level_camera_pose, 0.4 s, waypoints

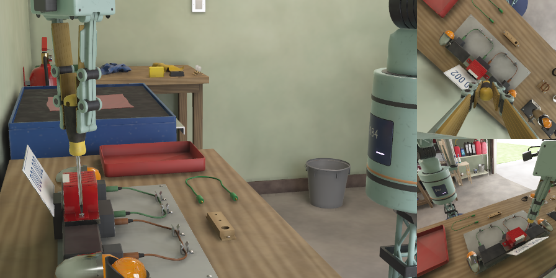R -215 198 989, 0 100 0, 75 0 -66, 32. Camera 434, 0 23 97, 100 0 0
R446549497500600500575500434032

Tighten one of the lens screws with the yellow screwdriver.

R446549497500600500600500493000
